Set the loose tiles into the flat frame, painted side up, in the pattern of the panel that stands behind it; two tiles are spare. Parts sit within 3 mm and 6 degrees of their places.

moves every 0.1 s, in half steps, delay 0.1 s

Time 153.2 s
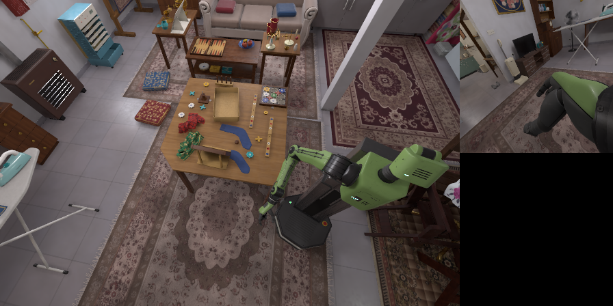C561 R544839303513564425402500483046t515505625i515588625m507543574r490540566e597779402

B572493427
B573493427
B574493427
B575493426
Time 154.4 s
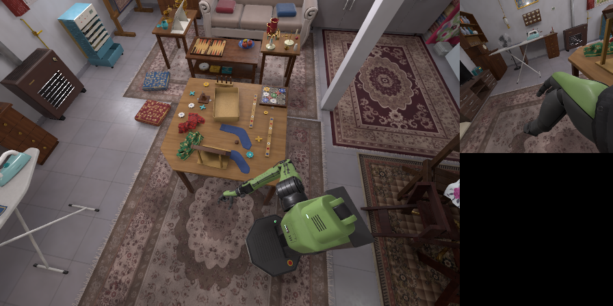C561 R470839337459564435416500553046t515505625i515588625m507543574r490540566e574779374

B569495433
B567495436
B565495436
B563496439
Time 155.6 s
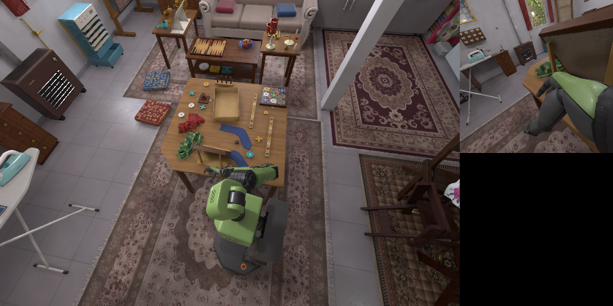C561 R441839389432564465454500589046t515505625i515588625m507543574r490540566e550779368

B532499470
B528499473
B524500479
B520500484
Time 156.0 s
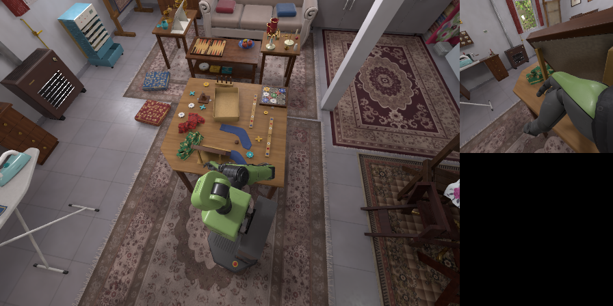C561 R439839400429564472463500593046t515505625i515588625m507543574r490540566e544779368

R496502498 B515500487
B510500489
B506500493
hold
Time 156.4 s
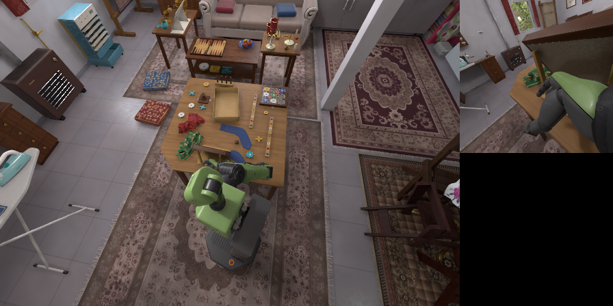C561 R437839404428564474466500594046t515505625i515588625m507543574r490540566e542779369

R498504502
hold
hold
hold
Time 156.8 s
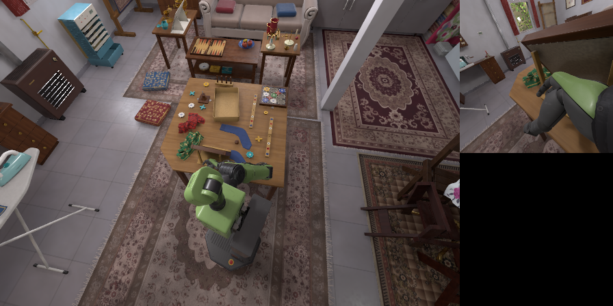C561 R437839404428564474466500594046t515505625i515588625m507543574r490540566e542779369

hold
hold
R485486493
R469466484500502498500
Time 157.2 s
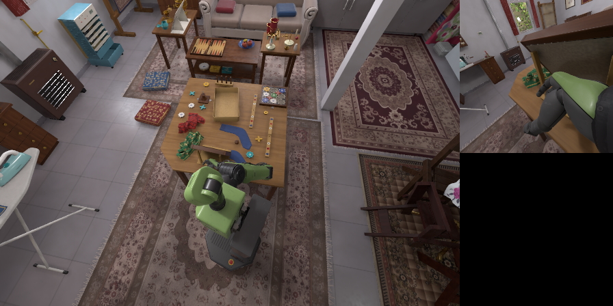C561 R437839404428564475467500594046t515505625i515588625m507543574r490540566e542779369

R454444474500504498500
R446430468500506498500
R441424463500506500500
R441422461502508502500
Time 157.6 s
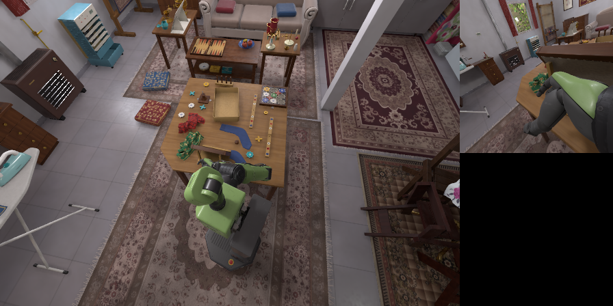C561 R427826398428565477470500595046t515505625i515588625m507543574r490540566e540781367

R441422463502508502500
R441422463502508500500
R441422461502506500500
R445424462
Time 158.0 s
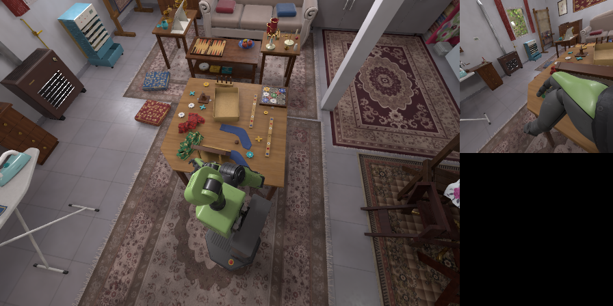C561 R413806390426565482476499597046t515505625i515588625m507543574r490540566e524794355

R452434466498502502500
R462448473
R477472482498500500500
hold
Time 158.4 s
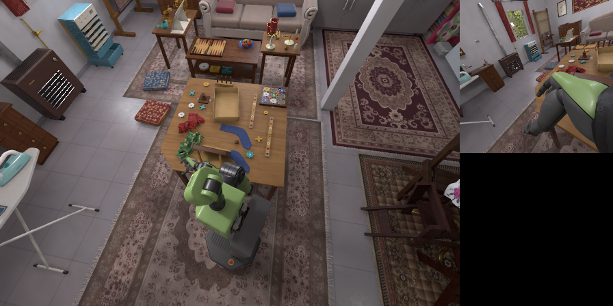C561 R405794385426565482476500597046t515505625i515588625m507543574r490540566e509800348

hold
hold
hold
hold
hold
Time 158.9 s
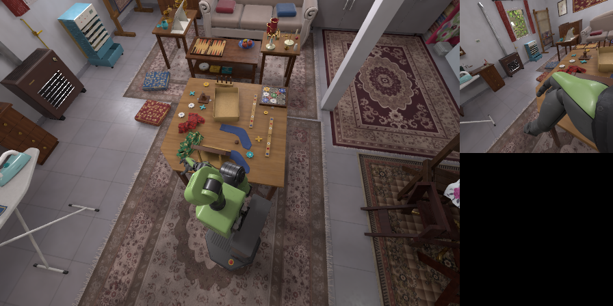C561 R404794384426565482476500597046t515505625i515588625m507543574r490540566e508800348

R500502498
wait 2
R500504498
B500500501
B504500505
B512500512
B522500522
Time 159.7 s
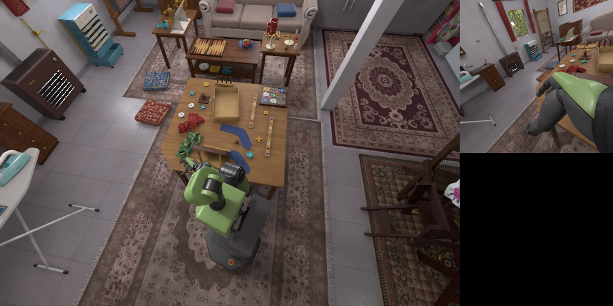C561 R404794384426564481475500597046t515505625i515588625m507543574r490540566e506800349

B531501532
B539502541
R494504498500500500500 B546502547
B553503551
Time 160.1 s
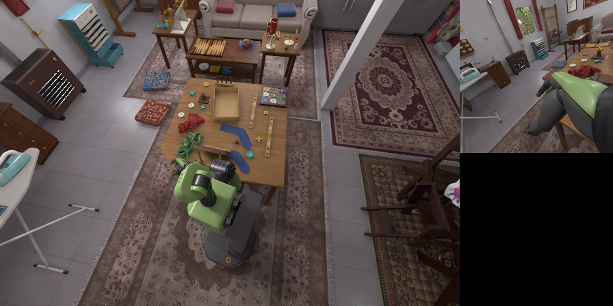C561 R382794382428564474466500594046t515505625i515588625m507543574r490540566e486800357

B558503557
B563504562
R494504498 B567504565
B569505567
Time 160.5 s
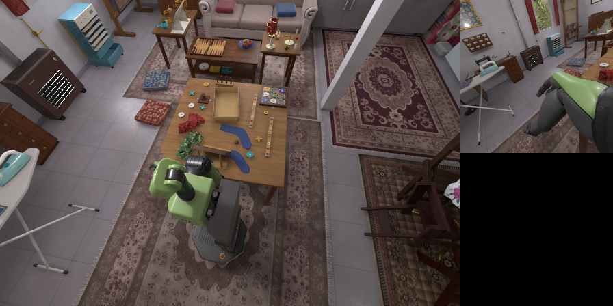C561 R345794371434564462450500587046t515505625i515588625m507543574r490540566e449800365

B570505567
B571505567
B570505565
B567505564
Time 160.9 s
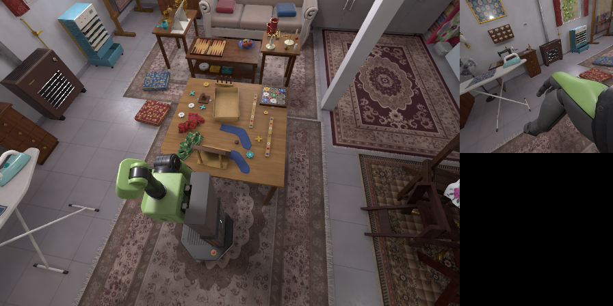C561 R303794351443564449433500575046t515505625i515588625m507543574r490540566e407800367

B564504560
B560504555
B554503550
B548503545
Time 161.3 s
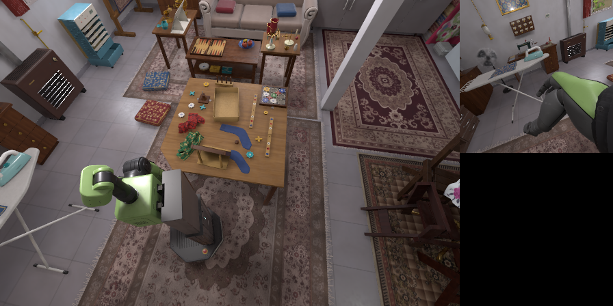C561 R270794327453564439421500561046t515505625i515588625m507543574r490540566e371800361

R504502500 B540502538
B533502530
B525501522
R504500500 B516501513
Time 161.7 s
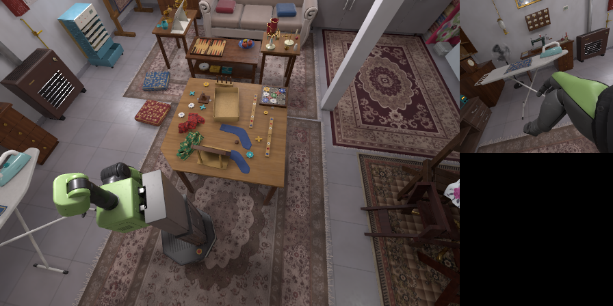C561 R254794311460564435415500553046t515505625i515588625m507543574r490540566e355800357

R504500502
B502501501
B503501497
B507501492
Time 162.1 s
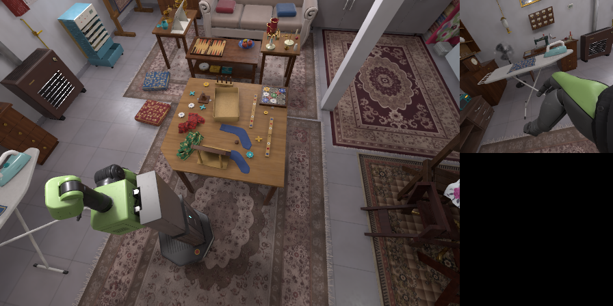C561 R250794308461564434414500551046t515505625i515588625m507543574r490540566e349800355

B511501486
B515501480
B518500474
B521500468
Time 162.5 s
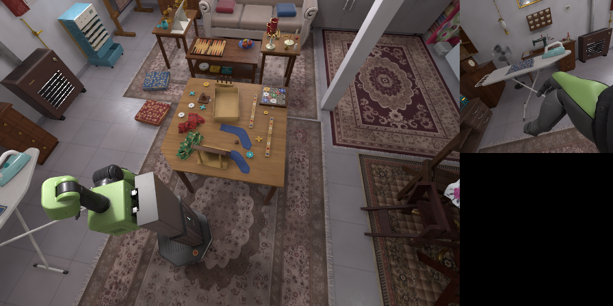C561 R245794311458564436416500555046t515505625i515588625m507543574r490540566e346800355

R502502500 B524500464
R500504500 B527500460
B530499453
B533499448
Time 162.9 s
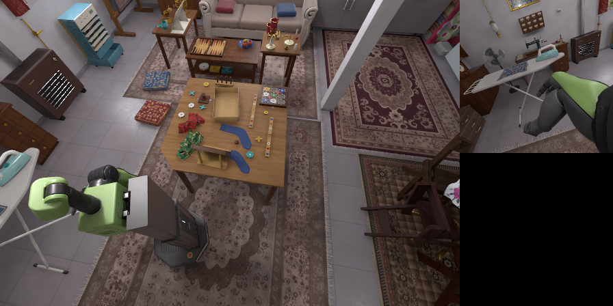C561 R237794319452564440422500562046t515505625i515588625m507543574r490540566e341800354

B535498445
B538498442
R500502500 B541497438
B544497436
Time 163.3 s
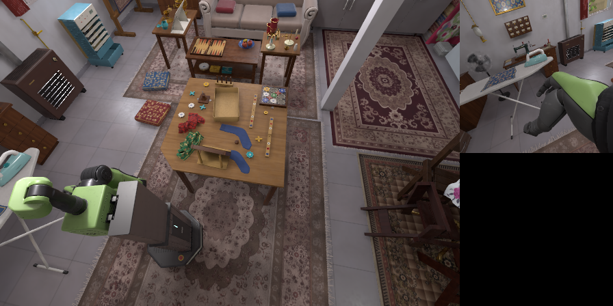C561 R227794333445564447430500572046t515505625i515588625m507543574r490540566e336800354

B547496433
B549496431
B551495429
B553495428
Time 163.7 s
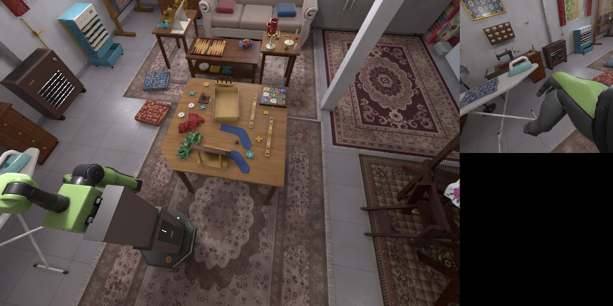C561 R216794355436564458445500584046t515505625i515588625m507543574r490540566e327800356

B556495426
B557495426
B558495424
R500504502 B560494423
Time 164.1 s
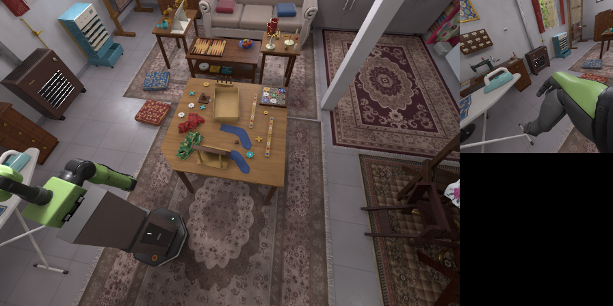C561 R209794383428564473465500594046t515505625i515588625m507543574r490540566e317800359

B561494421
B562494421
B563494420
B565494418
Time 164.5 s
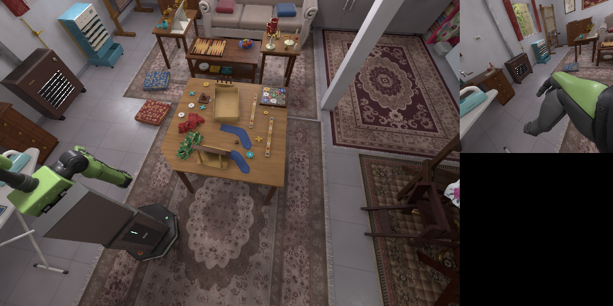C561 R208794415424564491489500599046t515505625i515588625m507543574r490540566e307800366

B565494417
B566494416
B566494414
B566494414
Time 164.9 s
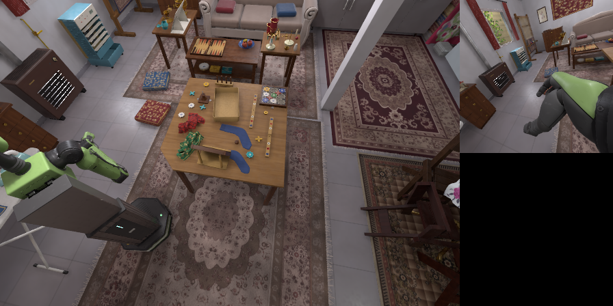C561 R216794453425564514518500598046t515505625i515588625m507543574r490540566e296800378

B566493414
B566493415
B566494417
B566494418
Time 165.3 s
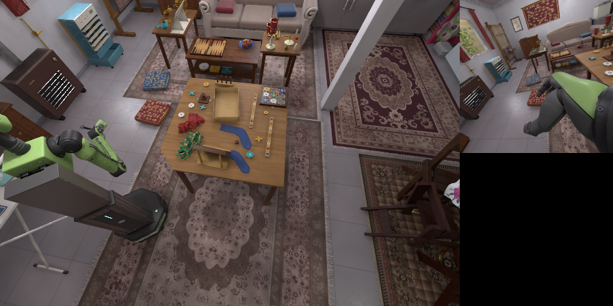C561 R233794483431564533544500590046t515505625i515588625m507543574r490540566e290800391

B564494418
B564494419
R502502498500500500500 B563494422
B562495424
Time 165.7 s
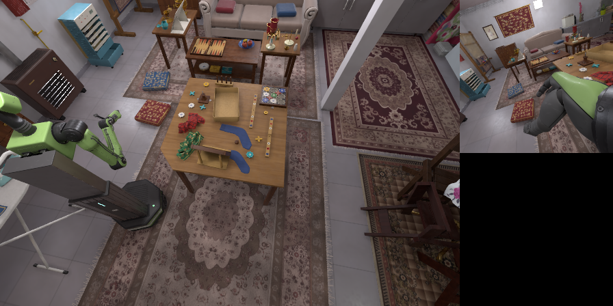C561 R254794505441564548563500578046t515505625i515588625m507543574r490540566e288800400

B560495426
B559495427
R500502498 B558496428
B556496432
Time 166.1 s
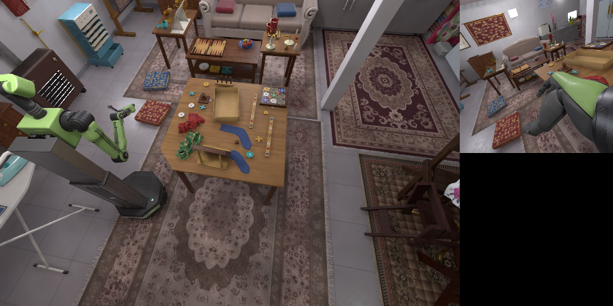C561 R282794523454565561580500560046t515505625i515588625m507543574r490540566e289800413

B555496433
B553497435
B551497439
B548497441
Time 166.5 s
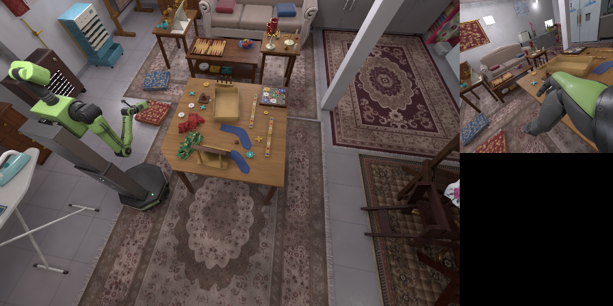C561 R309794533469565570591500541046t515505625i515588625m507543574r490540566e292800424

B546498444
B543498448
R498502500 B541498449
B539498452
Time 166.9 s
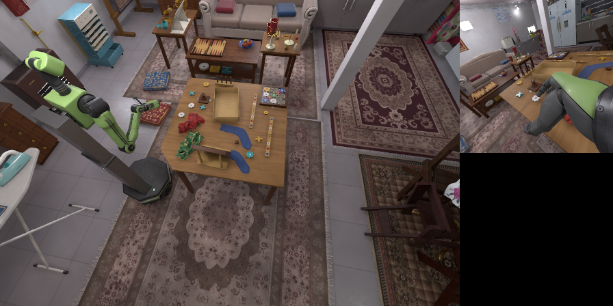C561 R336794536484565575598500521046t515505625i515588625m507543574r490540566e297800434

B536499457
B533499461
B530499463
B527499466
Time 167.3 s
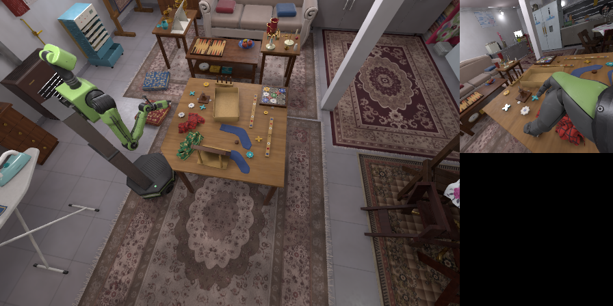C561 R355794536495564576600500507046t515505625i515588625m507543574r490540566e302800439

R498502500 B524499471
B522500475
B519500479
B515500481
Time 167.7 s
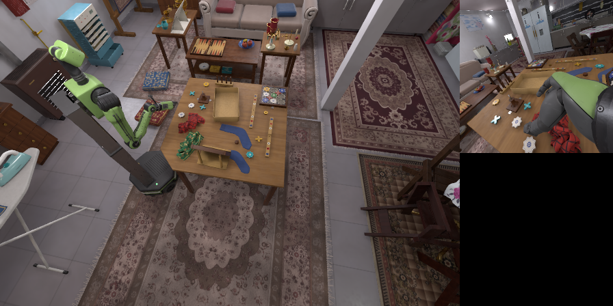C561 R367794534501564576600500498046t515505625i515588625m507543574r490540566e305800443

B512500484
R496502500 B508500488
B505500491
R498502502
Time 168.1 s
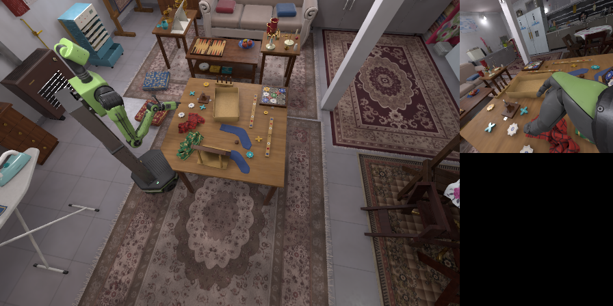C561 R372794533504564576600500494046t515505625i515588625m507543574r490540566e306800445

hold
hold
B500500500
R500510500e502508504
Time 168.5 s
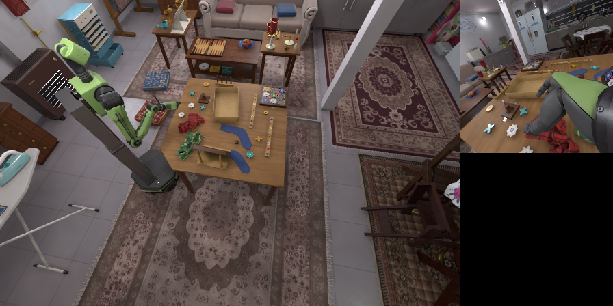C561 R373794533505564576600500494046t515505625i515588625m507543574r490540566e306800445

R500522502e502520504
R498536502e502534504
R498546502e500542504
R498556500e498544500
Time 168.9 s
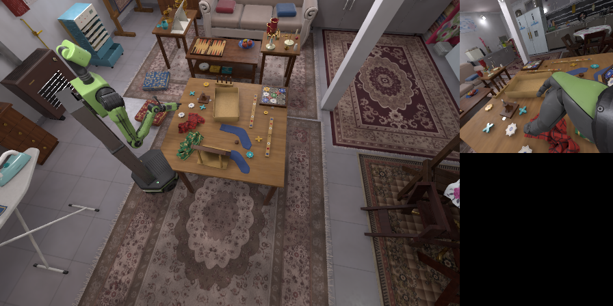C561 R373799533505564576600500494046t515505625i515588625m507543574r490540566e306806445

R498554500e498544500
R498550500e500544502
R498546502e502544504
R500546502e502544504
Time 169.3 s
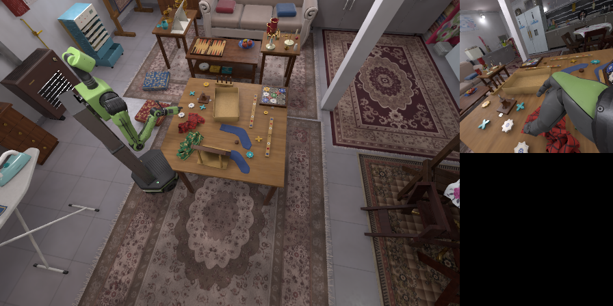C561 R373810533505564576600500494046t515505625i515588625m507543574r490540566e306816444

R500544502e502544504
R498544500e502542504
R498544500e502542504
R498546502e502544504
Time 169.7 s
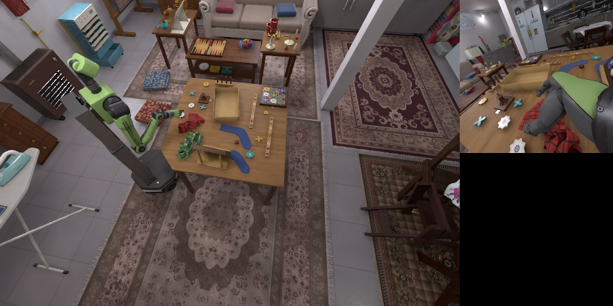C561 R373819533505564576600500494046t515505625i515588625m507543574r490540566e306825444

R498542502e504544506
R498532502e507544509
R500518500e508528507
hold
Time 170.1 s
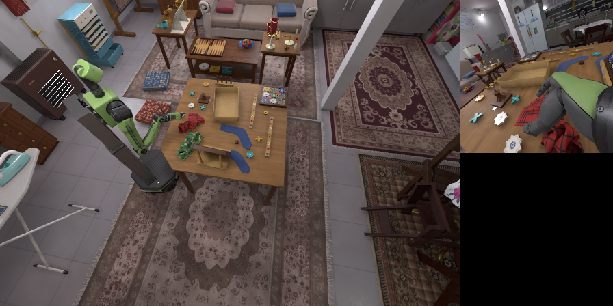C561 R373827533505564576600500494046t515505625i515588625m507543574r490540566e306833445

hold
R498504502
hold
hold
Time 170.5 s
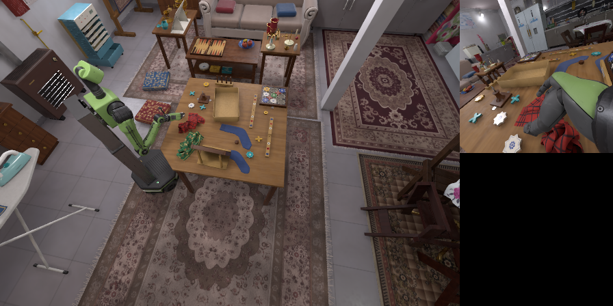C561 R373827533505564576600500494046t515505625i515588625m507543574r490540566e306833445

R500498500
R498486500e502484502
R498470502e502466504
R498456502e504458506
